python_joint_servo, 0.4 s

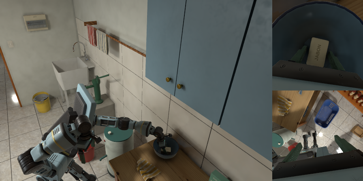R joints 19 147 53 83 -33 114 -140, 370 -252 506, 0 0 -100, 0 -100 0, 110. L joints 111 18 -72 30 -114 68 16, 780 312 35, 37 3 -93, 9 -100 0, 73. Torso joints 356. Camera 795 -913 1345, -20 84 -51, 97 23 0
right.servo_j([0.324, 2.560, 0.920, 1.445, -0.568, 1.982, -2.441])
right.gripper.move(0.110)
left.servo_j([1.935, 0.321, -1.249, 0.515, -1.982, 1.188, 0.278])
left.gripper.move(0.073)
torso.move(0.356)

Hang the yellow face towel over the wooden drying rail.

left.servo_j([1.968, 0.350, -1.251, 0.580, -1.978, 1.246, 0.298])
left.gripper.move(0.072)
